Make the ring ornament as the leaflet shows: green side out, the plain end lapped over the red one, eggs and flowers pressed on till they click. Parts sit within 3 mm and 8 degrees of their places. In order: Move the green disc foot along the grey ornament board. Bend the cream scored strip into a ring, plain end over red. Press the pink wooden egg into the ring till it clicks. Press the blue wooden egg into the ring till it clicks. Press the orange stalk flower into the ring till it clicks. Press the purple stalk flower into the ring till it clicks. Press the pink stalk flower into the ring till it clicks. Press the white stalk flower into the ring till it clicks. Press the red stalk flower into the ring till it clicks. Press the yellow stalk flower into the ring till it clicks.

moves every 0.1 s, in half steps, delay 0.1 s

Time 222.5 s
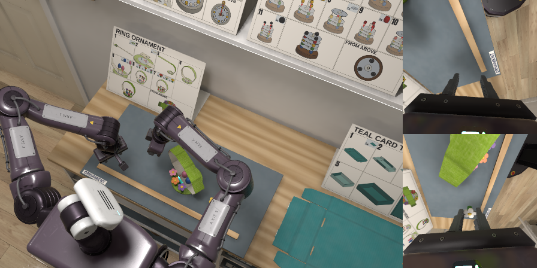C561 R458851431467594508475500403029e524775365 L416869430487597522416500447050e363763419

R613498552500480500500
R614528536500480500500
R609552514502480498500
R596574479502482498500
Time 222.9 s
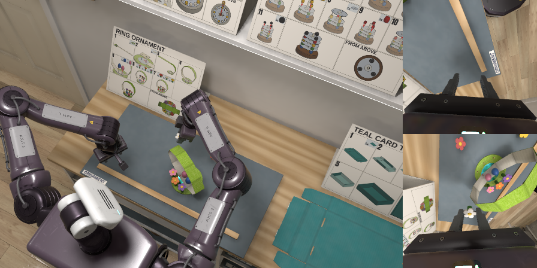C561 R483853441466594502491499400029e521772365 L416869431487597522416500447050e363763419

R578586445502482500500
R554584424500484500500e560528468
R532578418500488500500
R508566440
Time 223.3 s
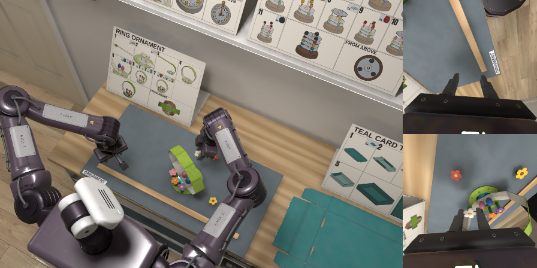C561 R498871430466594499504500400029e531778360 L416869431487597522415500447050e363763418

R492554469
R485548487
R484544493
R490526495
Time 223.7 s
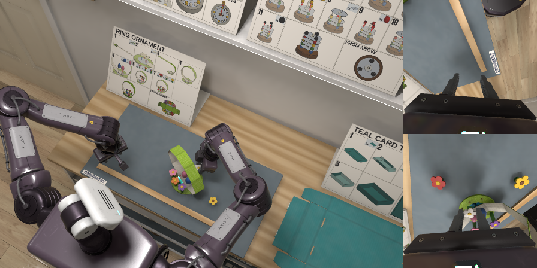C561 R496883424465594498505500400029e536785357 L416869431487597522416501446050e363763418

hold
hold
hold
hold
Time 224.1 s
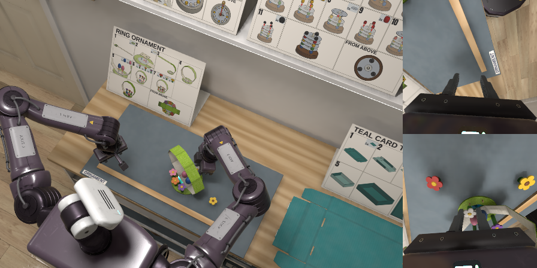C561 R496886423466594498505500400029e535787357 L416869430487597522415500447050e363763418

hold
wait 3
R500502496
R502506496
R502508496
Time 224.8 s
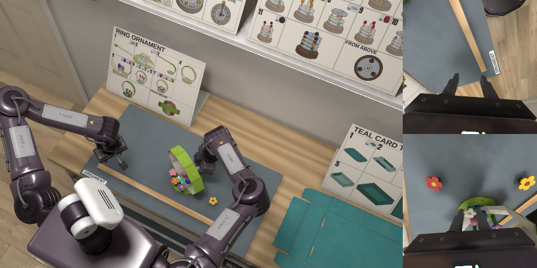C561 R496886423466594498505500400029e535787357 L416869431487597522415500447050e363763418

R500506496
R500504496
R498502498
R498502498
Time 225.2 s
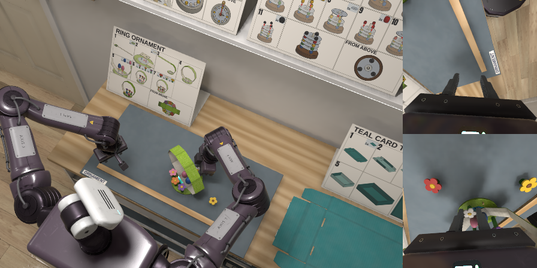C561 R496888423466594498505500400029e535788358 L416869431487597522415500447050e363763418

hold
R500504496
R502506496
R502508498
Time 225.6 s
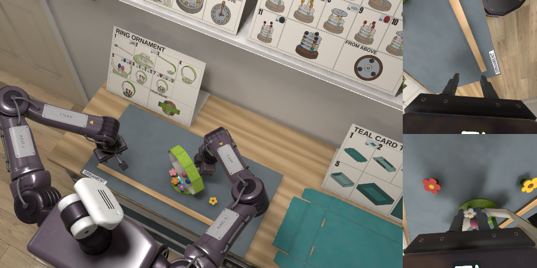C561 R496889423466594498505500400029e535788358 L416869431487597522416500447050e363763418

R500508498
R500506496
R500506496
hold
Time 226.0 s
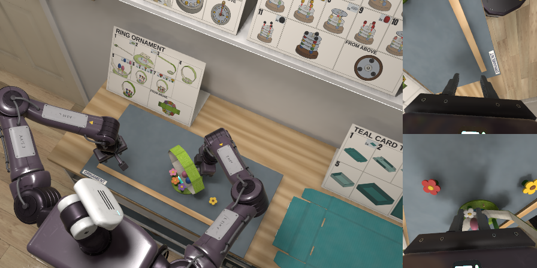C561 R496890423465594499505500400029e534789358 L416869430487597522416501447050e363763419

hold
R500500498500500500500
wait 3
R500498498
hold
hold
R500498496
